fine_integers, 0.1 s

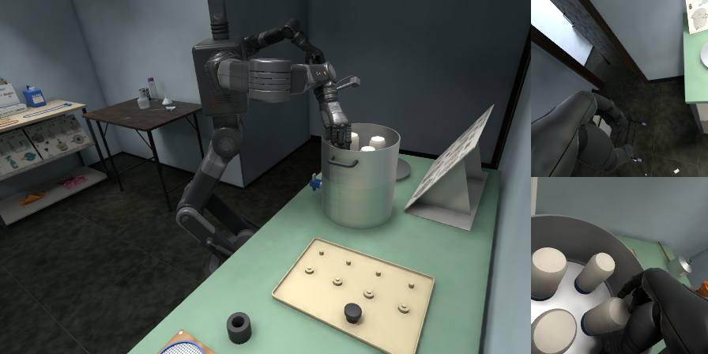R 353 -371 241, 1 -1 -100, 20 -98 1, 37, tips 15 11 124, 16 83 126, 7 43 74, -10 40 64, -21 39 58. L 384 331 340, 0 0 -100, -100 0 0, 26, tips 15 -26 124, 24 -67 125, 6 -67 125, -10 -41 66, -21 -39 60. Base. Camera 143 -1261 641, -3 88 -48, 100 -2 -8
35307,-37103,24097,31122,3224,107,3708,1475,1086,12408,1573,8263,12574,666,4325,7367,-998,3986,6426,-2124,3863,5804,38408,33107,33964,22231,-22166,34,2590,1464,-2631,12439,2374,-6721,12518,648,-6720,12534,-965,-4068,6583,-2092,-3890,5980,0,0,0

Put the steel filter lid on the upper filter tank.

35312,-37084,24490,31123,3226,104,3638,1470,1070,12410,1569,8241,12573,668,4328,7382,-997,3984,6609,-2110,3860,5872,38410,33109,33963,22225,-22161,30,2578,1465,-2612,12440,2411,-6796,12492,646,-6726,12531,-968,-4075,6583,-2110,-3934,5941,9,6,1
